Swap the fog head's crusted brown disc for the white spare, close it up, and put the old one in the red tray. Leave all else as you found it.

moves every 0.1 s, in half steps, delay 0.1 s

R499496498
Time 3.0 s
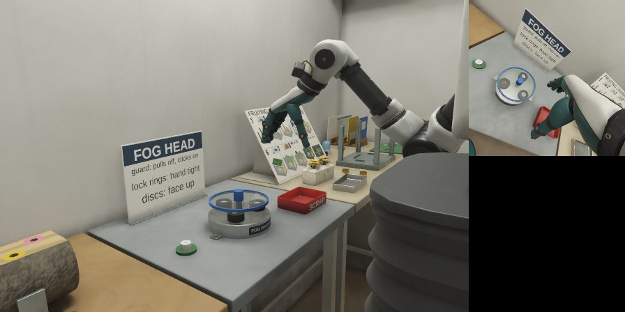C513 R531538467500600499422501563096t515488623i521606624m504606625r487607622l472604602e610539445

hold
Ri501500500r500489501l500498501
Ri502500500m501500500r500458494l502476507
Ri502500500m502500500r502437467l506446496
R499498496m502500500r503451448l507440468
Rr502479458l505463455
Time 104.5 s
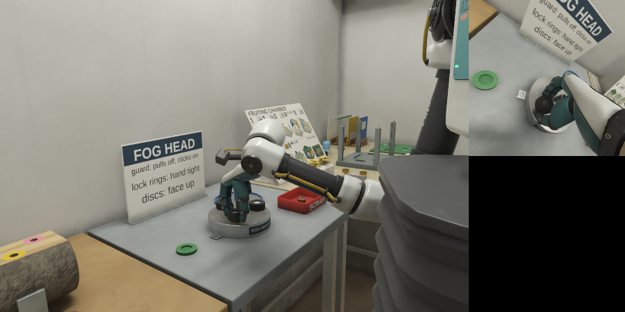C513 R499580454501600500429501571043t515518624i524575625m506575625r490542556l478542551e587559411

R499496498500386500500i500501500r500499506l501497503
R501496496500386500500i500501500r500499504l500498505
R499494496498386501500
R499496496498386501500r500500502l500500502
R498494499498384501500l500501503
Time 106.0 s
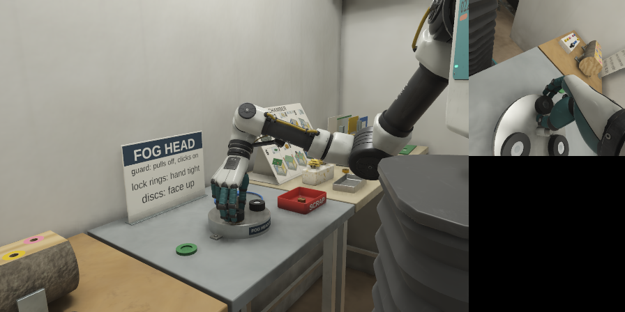C513 R499580454500600500458500409046t515516624i524577625m506577625r490541566l478540559e578542446

R499498498
Rt500505500i500495500m500495500
R501498498500506500500t500499500i500495500m500495500
R501496498500524500500i499500500m500495500
R501498498500548500500t500505499i499498499m500498499
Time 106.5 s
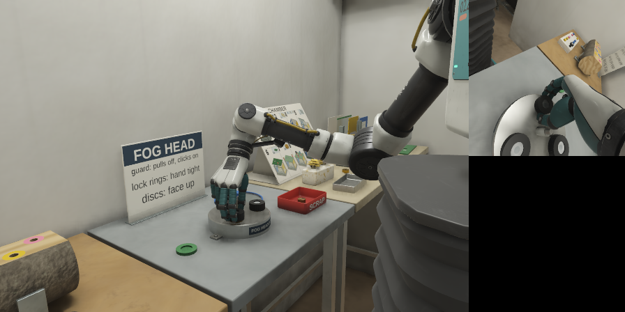C513 R499580454500600500452500412038t515518624i524571626m507571626r490541566l478540559e579543446

R502498499502578499500t501513498i499496499m500497498r500500498l501500498
R502498499502602499500t502519496i499493498m499493497r500500497
R501498498500614500500i499492499r500500497l501500497
R501498498501614502500i499491499m499491498r500500497
R499498496501612502500m500490497r500500497l500500498
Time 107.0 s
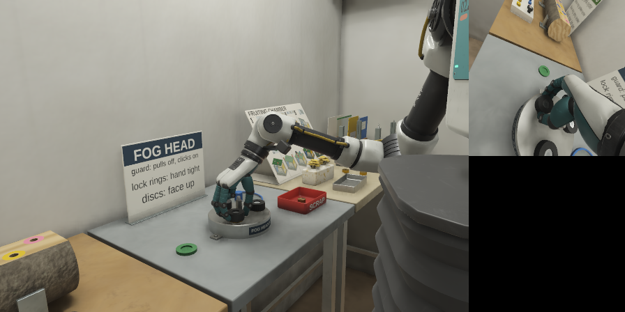C513 R499580454501600500404500474035t515522624i524572625m506572625r490540562l479540556e596548441

R499498498500612500500t501515497r500500497l500500498
R499498498500612500500t501516497i499491498m500491497r500500497l500500498
R499500498502614499500
R499500498501616498500r500501497l500501498
R499500498501620498500
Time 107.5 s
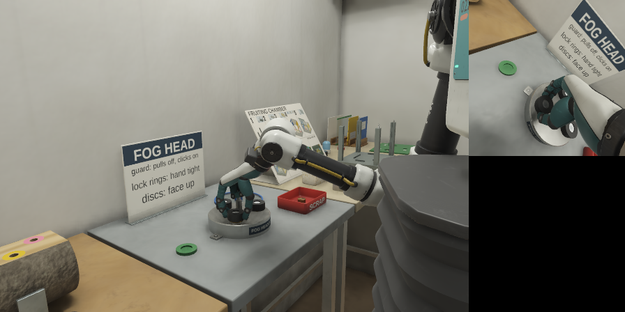C513 R499580454499600500423500563035t515521624i524571625m507571625r490541558l479540553e588559411

R499500498501604498500
R499498498501562498500r499501499l500501498
R499498498499524498500
Rt503515497i499493499m499492498r500501499
Rt503512498i499495499m499494498r500502499
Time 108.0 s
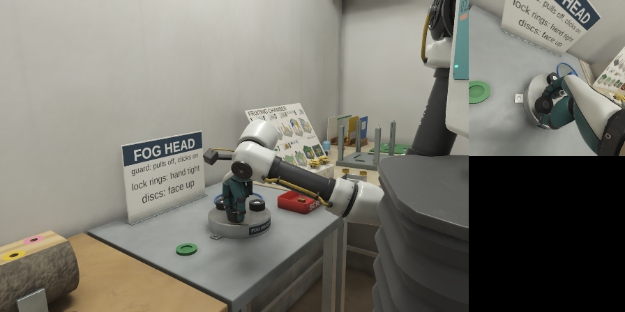C513 R499580454500600500461500592035t514521624i524570625m506571625r490542556l478542551e578558401

Rt502510498i499496499m500495499r500501500
Rt500504499i500498499m500498499
R499498498500496500500t499500500i501500500m500501500r500499500
R501498498500480500500t499498500i500502500m500503500r500499500
R501498498502458499500t499496500i500504500m500505500
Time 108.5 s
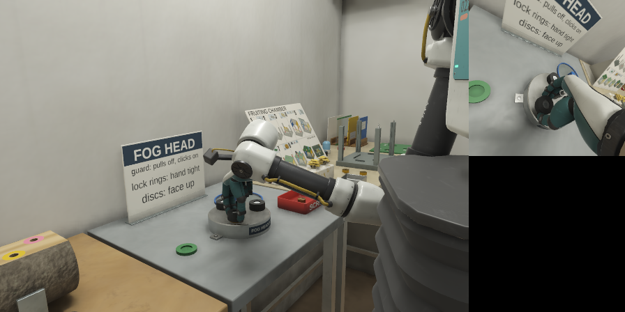C513 R499580454500600500457500590038t515519624i524572625m506573625r490542556l478542551e578558401

R502498499502428499500t500495500i499506500m500505500r500499504l501498502
R500496500500402500500t500497500i500505500l501498505
R500496500500388500500t501499500i500502500r500497504l500499504
R499496498498384501500t501501500r500499505l500499503
R501496496498386501500l500500502
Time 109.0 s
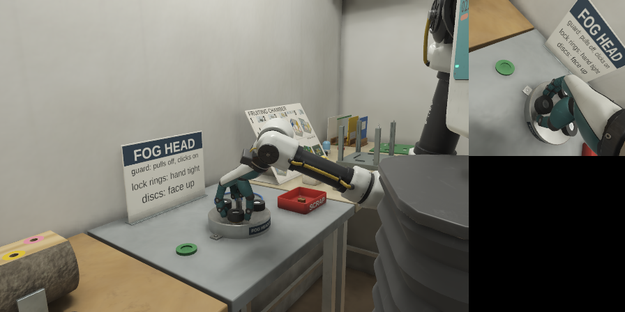C513 R499581454501600501406501534047t515515624i524578625m506578625r490539562l478539555e593557422

R499494496498386501500r500501503
R499496496498386501500r500500502l500500502
R499494498498384501500r500500502l501499502
R499496498498382501500l500500502
R498494499498380501500l500500502
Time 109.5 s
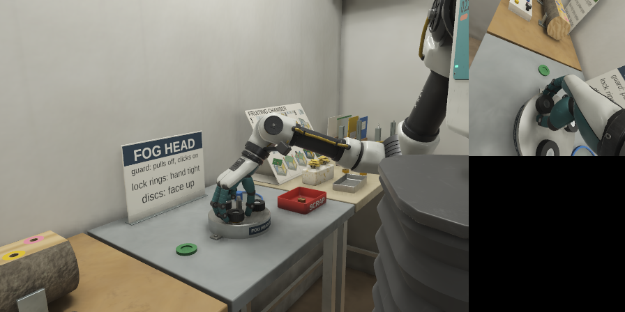C513 R499580454501600501419501441047t515516624i524578625m506578625r490540566l479539558e591545446

R497494497498392501500
R497492497498430501500
hold
hold
hold
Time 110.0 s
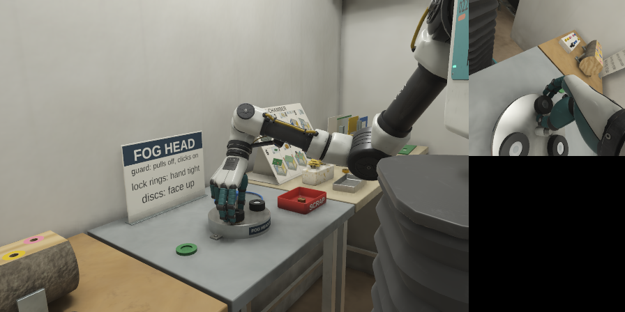C513 R499580454500600500458500409047t515516624i524578625m506578625r490540566l478539560e577543446

hold
R501498498t500502500i500498500m500498500
R501498498t500505500i500495500m500495500
R501498498500502500500i500495500m500495500
R502498499500506500500t500504500i500495500m500495500
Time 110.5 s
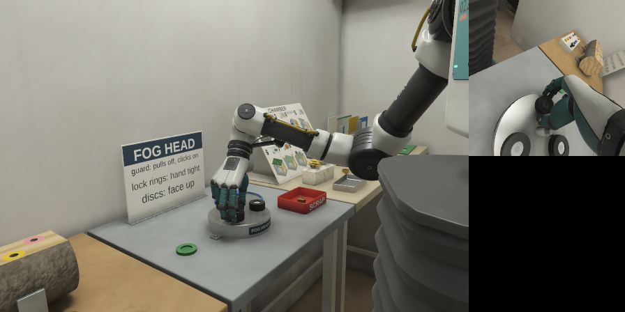C513 R499580454500600500457500410039t515520624i524573625m506574625r490540566l478539560e578543446

R501496498500524500500t499500500i500495500m500495500
R501496498500548500500i500499500m500499500
R502498499500578500500t501507499i499497499m500497499r500500499l501500499
R502498499500602500500t503514498i499495499m500495498r500500497l501500497
R501498498501614502500t503518496i499492498m500491497
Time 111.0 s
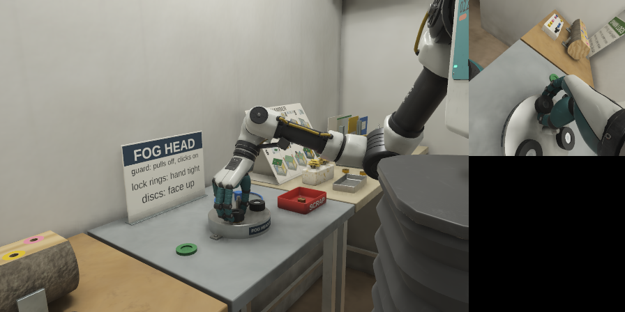C513 R499580454501600500420501440036t515521624i524572625m506572626r490540565l479539558e590545446

R501498496501614502500r500500497l501500497
R501498496501612502500i499490498m500490497r500500497l501501497
R499498498502612499500r500500497
R499498498502614499500r500500497l500500498
R499498498502614499500r500500497l500500498
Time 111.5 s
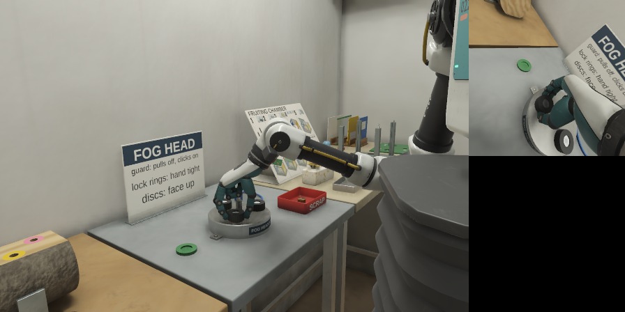C513 R499580454500600500405500530035t515522624i524571625m507572625r491540560l479540554e594556424

R499498498499614498500
R499498498499620498500
R499498498501604498500t502517496r499501499l500501499
R499498496504566499500
hold
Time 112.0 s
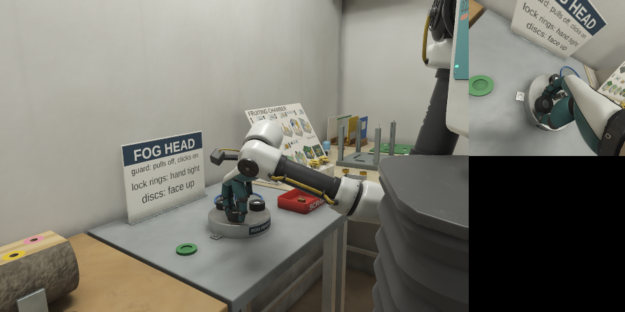C513 R499580454500600500460500592035t515521624i524571625m507571625r490541557l479541552e579558401

Rt502516497i499493499m499492498r500501499l500501499
Rt502513498i499495499m499494498
Rt501511498m500495498
Rt500505499i500498499m500498499
R499498498499496498500t500499500i500501500m500501500r500499501l500499501
R499498498500480500500t500497500i500503500m500503500
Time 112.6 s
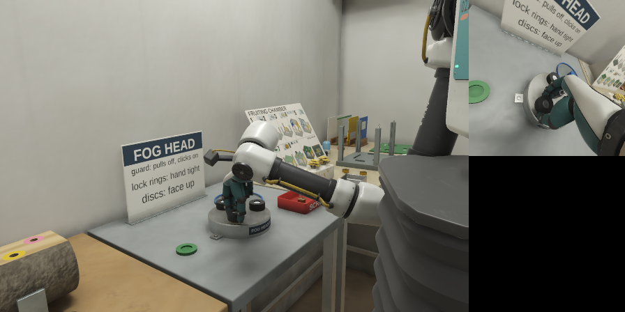C513 R499580454500600501461499592036t515520624i524571625m506572625r490541557l478541551e578558400

R500496500500458500500t500496500i500504500m500504500
R502498499500428500500t500496500i500504500m500504500
R502496499500402500500t500498500i500503500m500503500r500500502l501500502
R501496498500388500500m500502500
R501494498500384500500r500501504l501499505
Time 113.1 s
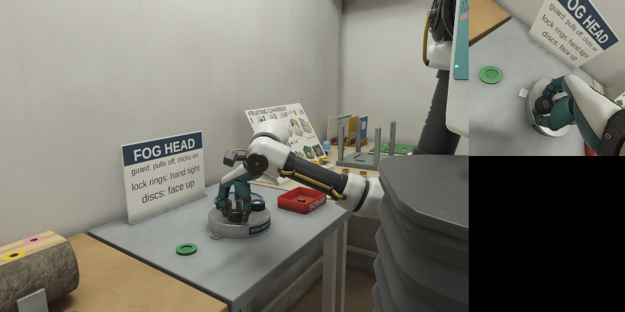C513 R499581454501600501420500559046t515516624i524576625m506577625r490540559l478540553e590558415

R499496496498386501500i499501500r500499504l500499504
R499496496498388501500l500499504
R499496496498386501500r500500502
R499496498498384501500r500500502
R499496498498382501500r500500502l500500501
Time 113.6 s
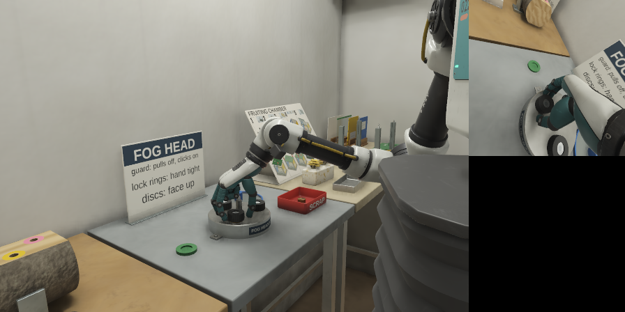C513 R499581454501600501405501468047t515516624i523577625m506578625r490540564l478539559e594547443

R498494499498380501500r500500502
R498494499498390501500
R497494497498430501500
hold
hold
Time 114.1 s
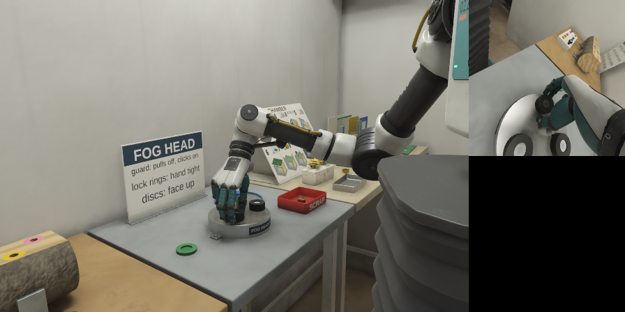C513 R499580454500600500457500409047t515516624i523577625m506578625r490540566l478539559e578543446

hold
hold
Rt500502500i500498500m500498500
Rt500505500i500495500m500495500
R501496498500502500500m500495500
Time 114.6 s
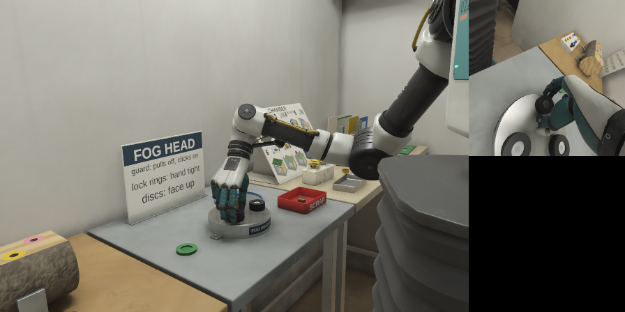C513 R499580454500600500458500409045t515517624i523576625m506576625r490540566l478539559e578543446

R501496498500506500500t500504500i500496500m500495500
R502496499500524500500t500504500i500496500m500495500
R502498499500548500500t500501500i501500500m500499500
R502498499502578499500t501507499i500498500m500497499r500501499l501500499
R503498497502602499500t502513498i499494499m500494498r500500497l501500497
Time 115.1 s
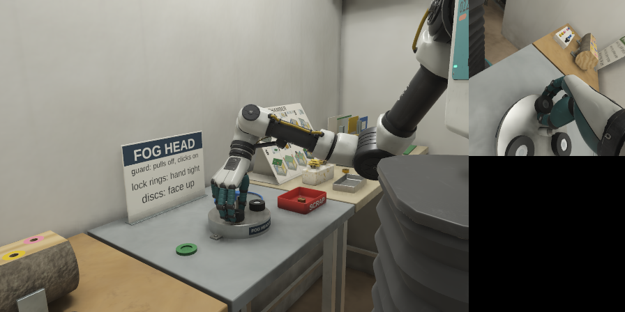C513 R499580454500600500439500421038t514520624i524573625m506572626r490540566l478539559e586544447

R503498497500614500500t502516496i498491498m500491497
R501498496501614502500t502515497r500500497l501500497
R499498496501614502500t502516497i499489498m500489497r500500497
R499496496501612502500r500500497l500500498
R499496498500614500500t503516496i499490498r500500497l500500498
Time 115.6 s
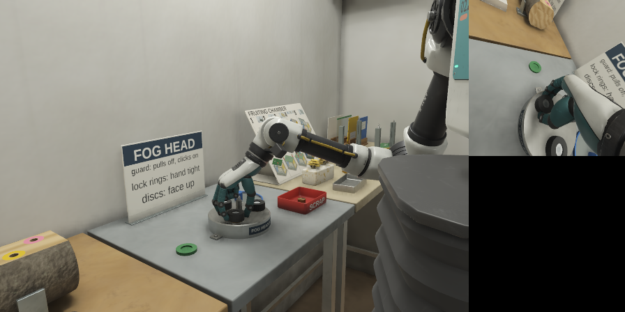C513 R499580454500600500400500502035t514522624i524572625m507571625r491540561l479539555e596554430

R499498498502612499500t503517496r500500497l500500498
R499498498501616498500
R501498498501620498500m499491497r499501498l500501498
R499498498502606499500
R499496496504564499500
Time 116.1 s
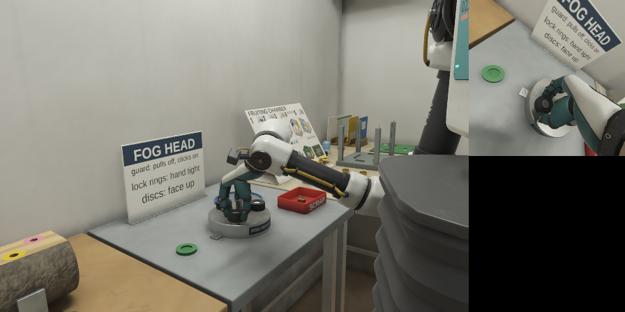C513 R499581454500600499445501584034t516522624i524571625m506570625r490540558l479540552e581559402

R499496498m500492497r500502499l500501499
hold
hold
Rt501515497i499493499m500493498
R499496498500494500500t500506499i500497499m500497499
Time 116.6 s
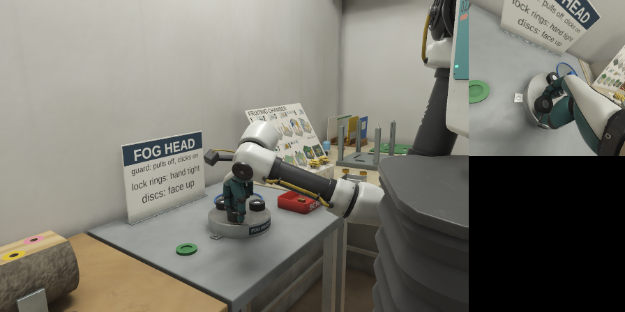C513 R499580454500600500461500592034t516521624i524571625m506570625r490542556l478541551e578558400

R499496498500476500500t500499500i500501500m500501500
R499498498500452500500t500497500i500503500m500503500
R499498498500422500500t500496500i500505500m500505500
R501498498500398500500t500495500i500505500m500506500r500499502l500499503
R501496498500386500500t500497500i500503500r500498506
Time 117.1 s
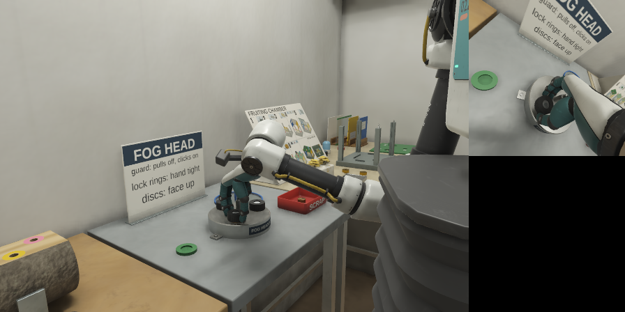C513 R499581454500600500430500571043t515517624i524575625m506574626r490542556l478541551e587559410

R501496498500384500500t500499500l501498504
R499496496500386500500t500501500l501499505
R499496496498386501500r500500502
R499496496498386499500r500500502
R499496498498384499500r500500502l500500502
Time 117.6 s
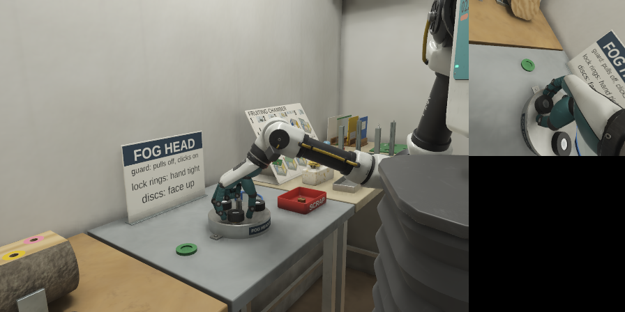C513 R499581454501600501401501483047t515516624i524577625m506578626r490540563l479539558e596549440

R499496498498380501500r500500502
R499496498498378501500r500500502
R499494498498398501500
R499494496498440501500
hold
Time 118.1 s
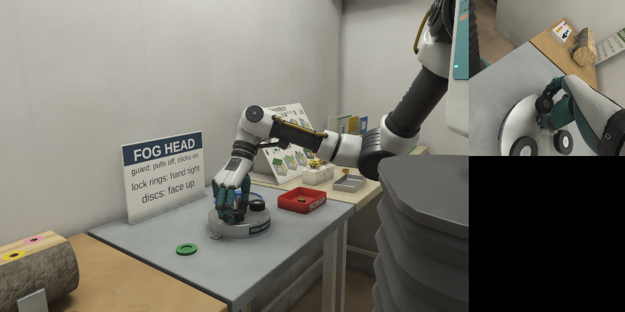C513 R499580454500600501454501411047t516516624i524577625m506578626r490540566l479539560e578543446

hold
hold
hold
hold
Rt499505500i500495500m500495500
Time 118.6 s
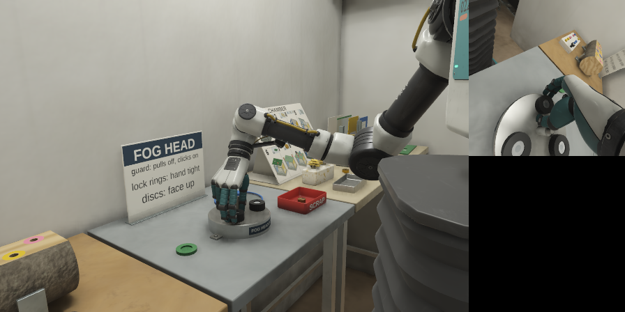C513 R499580454500600500458500409047t516516624i524577625m506578626r490540566l479539560e578543446

hold
R499496498500502500500t500505500i500495500m500495500
R499496498500506500500t500504500i500499500m500494500
R501496498500524500500t500499500
R501498498500548500500t500504499i499497499m500498499
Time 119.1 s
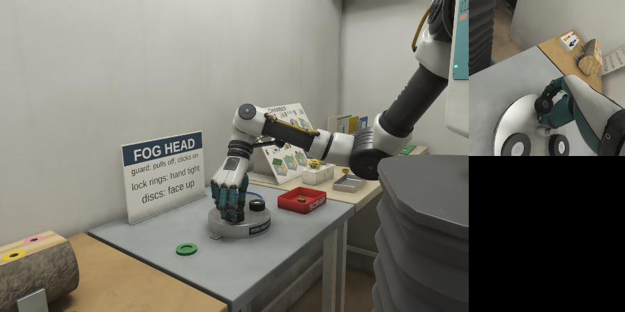C513 R499580454500600500452500412037t515520625i524573626m506571626r490540566l479539560e579543446

R502498499500578500500t501511498i499494499m500496498r500501498l500500498
R502498499500602500500t502517496i499492498m500494497r500500497l501500497
R503498497500614500500t502517496i499492498m500492497r500500497
R501498496500618500500t502517496i499490498m500491497r500500497l501501497
R499498496501616502500r500500497
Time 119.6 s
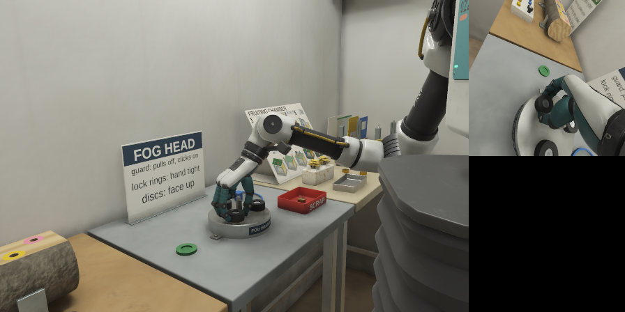C513 R499581455501600500403501475034t514523624i524572625m507572625r490540562l479539556e596548441

R499496496502616501500t503516497r500500497l500500498
R499498496502614499500r500500497l500500498
R499498496499614498500
R499498498499614498500t503517496r500501497l500501498
R499498498501618498500
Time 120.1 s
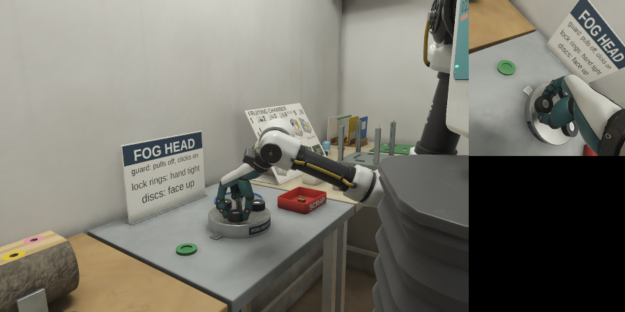C513 R499581454500600499424501565034t514522624i524571625m507571625r490540558l479540553e588559411

R499498496504602499500
R497498497504560499500i499492499m499493498r499501499l500501499
hold
R499498498499504498500
R499498498t504518496r500502499
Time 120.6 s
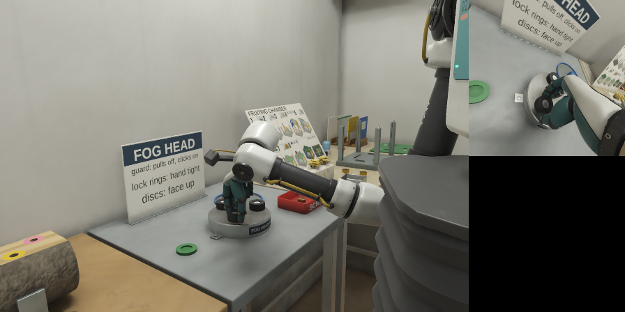C513 R499580454499600501461499592034t514522624i524571625m506570625r490542556l478542551e578558400

hold
Rt502512498i499494499m500495499r500501499
R498498499500498500500t501505499i500498499m500498499r500499500
R498498499500494500500t500499500i500501500m500501500
R499498498500478500500t500497500i500503500m500503500
R499498496499456498500t500496500i500505500m500505500
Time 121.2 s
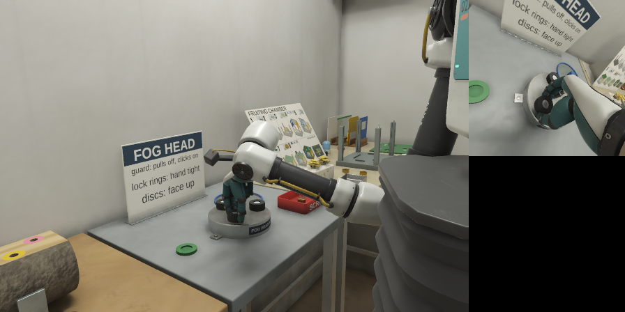C513 R499580454500600500459500591038t515519624i524572625m506571625r490542556l478542551e579558401

R499498498499424498500t500496500i500505500m500506500r500498503l500499501
R499496498500400500500t500498500r500498506l501498506
R502496499500386500500r500500505
R501496498500384500500r500500503l500499502
R501496496498386501500r500500502l500500502
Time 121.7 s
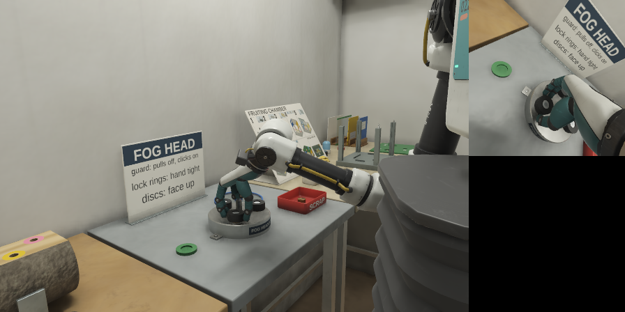C513 R499581455501600501409501541047t515516624i524578625m506578625r490541562l479540556e593557422

R499496496498386501500r500500502
R499496496498386501500r500500502l501499502
R499496498498384501500r500500502l500500502
R499496498498382501500r500500502
R500496500498378501500l500500501
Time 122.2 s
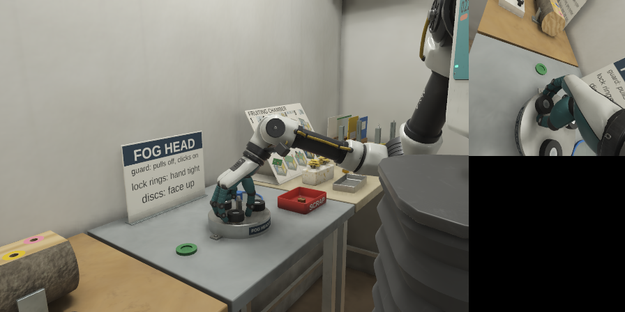C513 R499581454501600501414501449047t515516624i524578625m506578625r490540565l479539559e591545446

R498494499498394501500
R499494496498436501500
hold
R503496497499496498500
hold
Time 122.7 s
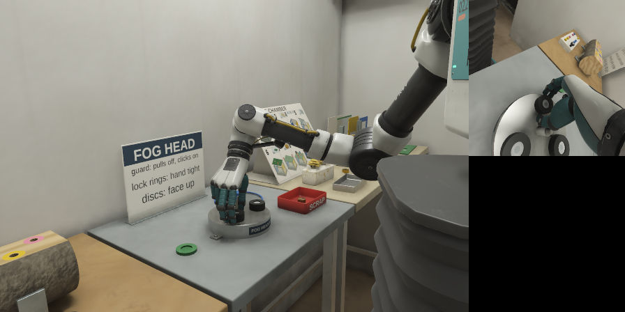C513 R499580454500600500457500410047t515516624i524578625m506578625r490541566l479539560e578543446

hold
Rt500504500i499496500m500497500
R499498498500502500500t500505500i499495500m500495500
Rt500505500i500495500m500495500
Rt500504500i500495500m500495500
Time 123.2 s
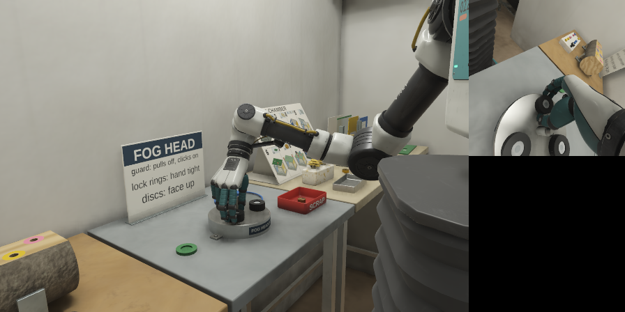C513 R499580454500600500457500410039t515520624i523574625m506574625r490541566l479539560e578543446

R501496498500502500500t500501500i501500500m500495500
R501496498500504500500t501505499i500497499m500498499
R501498498500516500500t502518496i499491498m500493497r500500498l500501498
R501498498500532500500t502524493i498488497m500490496r500500497l501500497
R501496498500554500500t502523494r500500497l501501497
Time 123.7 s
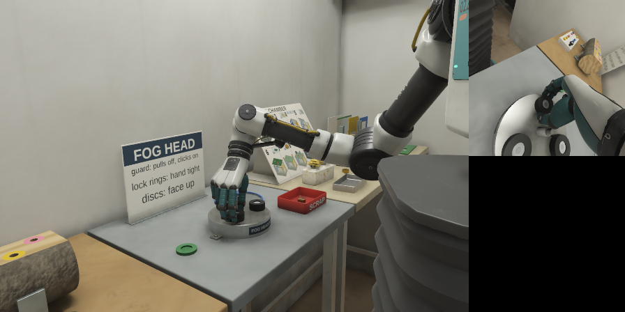C513 R499581454501600500451500413035t515522624i524571625m506571625r490541564l478539558e581543447

R501496498501572502500t503524494i498488498m500489497r500500497l501501497
R499496498502582501500i498487497r500500497
R499496498502584501500t503524493m500488496r500500497l500500498
R499496496500584500500t503525493i498486497r500500497l500500498
R499496496500582500500m500487496l500500498
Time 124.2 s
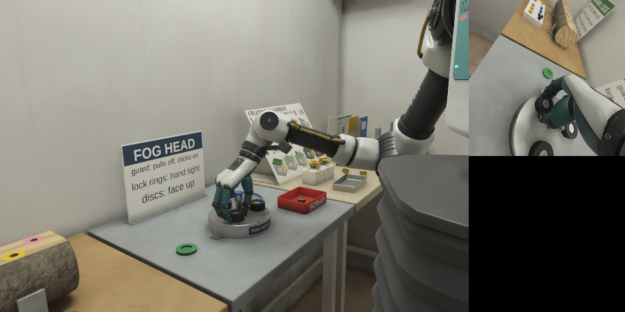C513 R499580454500600500409500457034t515523624i524572625m506571625r490541560l479540554e595547443

R499496498500568500500t503526492r500501498l500501498
R499496498500550500500t504530490i498485496m499486495l500501498
R499496498500538500500t506532489i498484495m499484494r500501498
R499496498502534499500r499501499l500501499
R500496500502534499500t508531489r499501499
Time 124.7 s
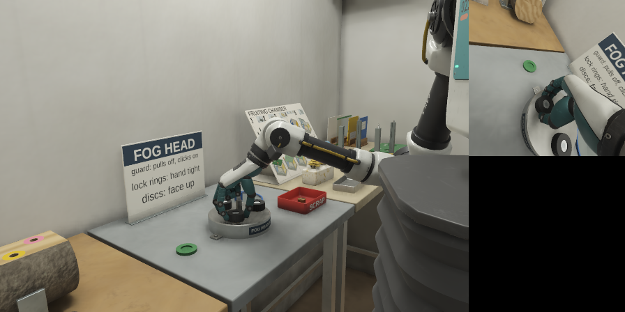C513 R499580454500600499400500504033t512523624i525570625m506571625r490542557l478541551e597553432

R500496500502536499500r499501499
R500496500500536500500
R498496501500536500500
R498496501500536500500t510531489r500501500
R500496500502536499500
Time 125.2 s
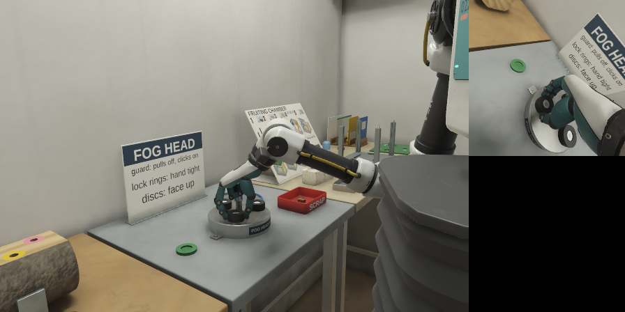C513 R499581454500600499405500532033t511523624i526570625m506571625r489542556l478542551e594557422

R500496500502528499500
R500496500501520498500t513532489i496484495
R499496498499514498500
R499496498500514500500
R499496498500514500500t515532489i496484496
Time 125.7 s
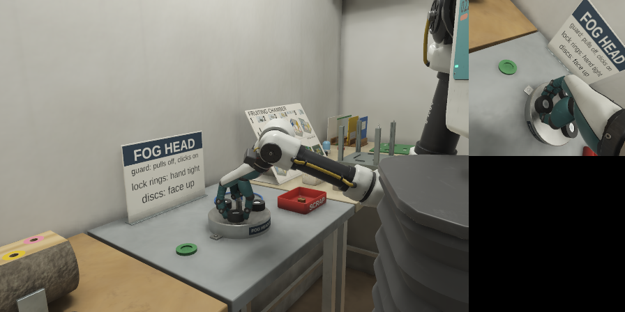C513 R499581454500600500413500549032t509523624i526570625m506571625r490543556l478542551e591558416

R499496498500514500500
R499496498500496500500t517532489
hold
hold
hold
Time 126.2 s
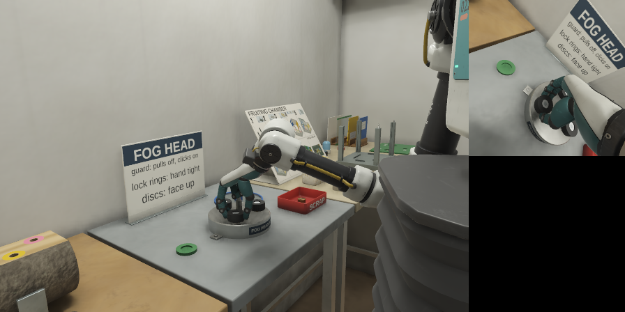C513 R499581455500600500413500549032t511523624i525570625m506570625r490543556l478542551e591558416

Rt516533488i496483495
Rt509517496i497491498m500493498
Rt501500500i501500500m500499500
Rt500498500i501502500m500502500
R499498496499500498500t501496500i501504500m500504500
R501488496t502492500i499508500m500508500r500499502l500499501
R501468498500502500500t504493500i499506500m500507500r500500504l501498505
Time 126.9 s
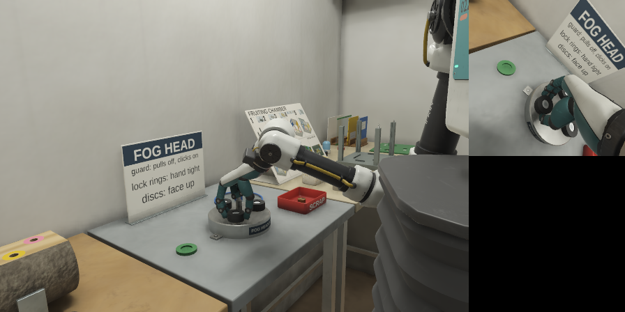C513 R499580454500600500413500549040t511519624i526574625m506574625r490543556l478542551e590558416

R501444512502506499500t503497500i499503500m500503500r500499504l500499503
R502426537502508499500i499500500l501498503
R502428568500510500500t501501500m500499500r500497504l501498503
R503448596500510500500t501501500
R505472611500512500500r500499504
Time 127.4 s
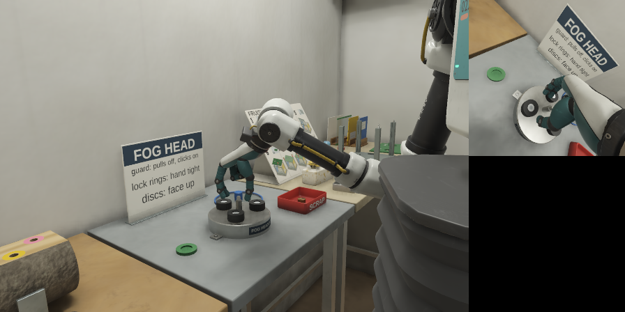C513 R499567463500600500416500554049t514515624i524578625m506578625r490540562l479539557e589552433

R504488617500512500500l500500502
R504494617500510500500
R504498617500510500500r500500501
R504504617502512501500l500501501
R504516615502512501500
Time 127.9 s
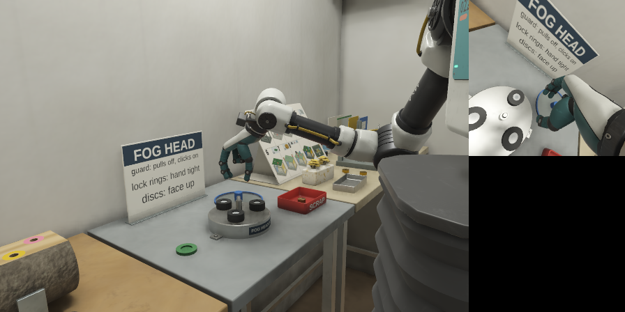C513 R500565493501600499421501561048t515515624i524578625m506578625r490540566l478538559e593538454

R503532603502510499500
R503552582500510500500
R503558551
R502550522502506501500
R499532504
